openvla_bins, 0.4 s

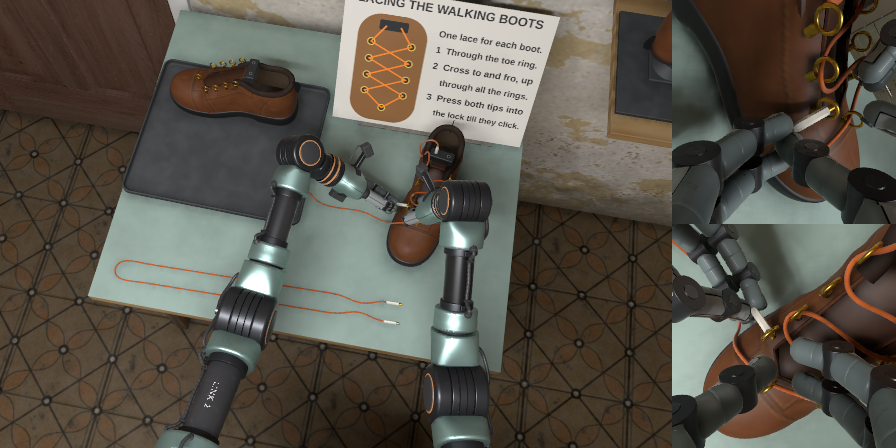R 166 -30 1375, -19 3 98, 84 -52 17, 8, tips 0 -13 145, 12 12 146, -12 12 147. L 109 -38 1421, 75 39 53, 37 42 -83, 0, tips 0 3 146, 12 -3 148, -12 -3 147. Base. Camera 2144, 1 -36 -93

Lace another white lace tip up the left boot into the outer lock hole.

124 128 138 128 128 128 17 128 128 128 128 128 128 128 128 128 137 129 122 128 128 128 0 128 128 128 128 128 128 128 128 128 128 128 128
